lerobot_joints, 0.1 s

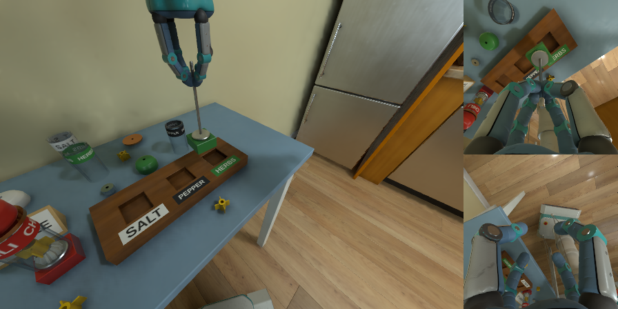R joints 77 110 -70 132 -71 84 76, 296 -414 1124, -1 0 -100, -80 59 1, 49, tips 0 -31 123, 32 0 123, 0 31 123, -32 0 123. L joints 96 21 -82 81 -82 83 25, 443 -15 1052, -1 0 -100, 60 -80 0, 0, tips 0 8 123, 6 0 123, 0 -6 123, -7 0 123. Torso joints 529. Base. Head -13 42. Camera 158 -18 1129, 73 -16 -67, -22 -98 0
{"right_j1.pos": 77.2, "right_j2.pos": 109.6, "right_j3.pos": -69.9, "right_j4.pos": 131.6, "right_j5.pos": -71.3, "right_j6.pos": 84.3, "right_j7.pos": 75.9, "right_grip.pos": 39, "right_thumb_x.pos": 0.0, "right_thumb_y.pos": -31.3, "right_thumb_z.pos": 122.8, "right_index_x.pos": 31.5, "right_index_y.pos": 0.0, "right_index_z.pos": 123.2, "right_middle_x.pos": 0.0, "right_middle_y.pos": 31.5, "right_middle_z.pos": 123.2, "right_ring_x.pos": -31.5, "right_ring_y.pos": 0.0, "right_ring_z.pos": 123.2, "left_j1.pos": 96.2, "left_j2.pos": 21.1, "left_j3.pos": -81.9, "left_j4.pos": 80.5, "left_j5.pos": -81.7, "left_j6.pos": 82.6, "left_j7.pos": 24.6, "left_grip.pos": 0, "left_thumb_x.pos": 0.0, "left_thumb_y.pos": 7.7, "left_thumb_z.pos": 122.5, "left_index_x.pos": 6.5, "left_index_y.pos": 0.0, "left_index_z.pos": 122.7, "left_middle_x.pos": 0.0, "left_middle_y.pos": -5.8, "left_middle_z.pos": 122.7, "left_ring_x.pos": -6.8, "left_ring_y.pos": 0.0, "left_ring_z.pos": 122.9, "t1.pos": 528.8, "forward.pos": 0.0, "left.pos": 0.0, "turn_left.pos": 0.0, "pan.pos": -12.7, "tilt.pos": 41.9}

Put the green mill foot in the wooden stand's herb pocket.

{"right_j1.pos": 77.2, "right_j2.pos": 109.6, "right_j3.pos": -69.9, "right_j4.pos": 131.6, "right_j5.pos": -71.3, "right_j6.pos": 84.3, "right_j7.pos": 75.9, "right_grip.pos": 39, "right_thumb_x.pos": 0.0, "right_thumb_y.pos": -31.4, "right_thumb_z.pos": 122.9, "right_index_x.pos": 31.8, "right_index_y.pos": 0.0, "right_index_z.pos": 123.3, "right_middle_x.pos": 0.0, "right_middle_y.pos": 31.8, "right_middle_z.pos": 123.3, "right_ring_x.pos": -31.8, "right_ring_y.pos": 0.0, "right_ring_z.pos": 123.3, "left_j1.pos": 95.2, "left_j2.pos": 17.0, "left_j3.pos": -83.0, "left_j4.pos": 74.2, "left_j5.pos": -82.7, "left_j6.pos": 81.4, "left_j7.pos": 26.2, "left_grip.pos": 0, "left_thumb_x.pos": 0.0, "left_thumb_y.pos": -5.3, "left_thumb_z.pos": 114.7, "left_index_x.pos": -12.5, "left_index_y.pos": 3.0, "left_index_z.pos": 109.7, "left_middle_x.pos": 0.0, "left_middle_y.pos": 11.7, "left_middle_z.pos": 111.2, "left_ring_x.pos": 12.2, "left_ring_y.pos": 3.0, "left_ring_z.pos": 109.9, "t1.pos": 528.8, "forward.pos": -0.3, "left.pos": 0.0, "turn_left.pos": 0.0, "pan.pos": -12.7, "tilt.pos": 41.8}
